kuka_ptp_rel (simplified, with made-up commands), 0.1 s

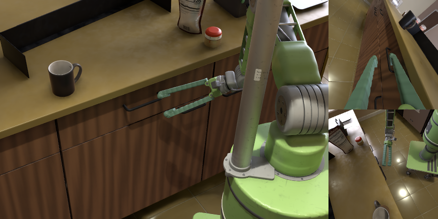R joints -15 72 101 94 62 -47, 507 412 121, -12 88 -45, 53 45 72, 51. Torso joints 107. Camera -936 221 1416, 73 10 -67, 16 -99 2

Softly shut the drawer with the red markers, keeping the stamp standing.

PTP_REL {A1 0.00, A2 -0.06, A3 0.08, A4 0.01, A5 0.01, A6 -0.04}
GRIP(69.1)
